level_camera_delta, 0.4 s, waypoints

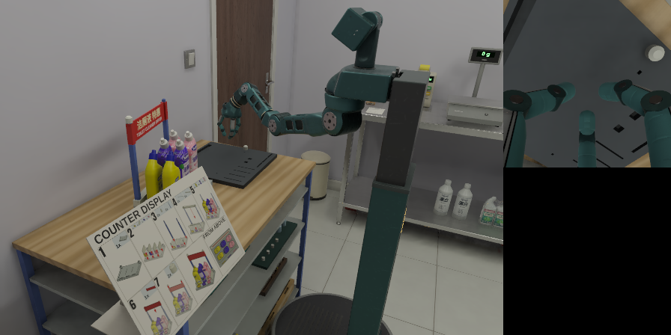R -95 601 1732, -11 99 3, 95 11 -28, 29, tips 0 -23 153, 20 11 152, -20 11 152. Base. Camera 718, 1 41 91, 100 -2 0

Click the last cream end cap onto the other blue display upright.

R558532542500511501501t500500500i500500500m501500500 B500500500
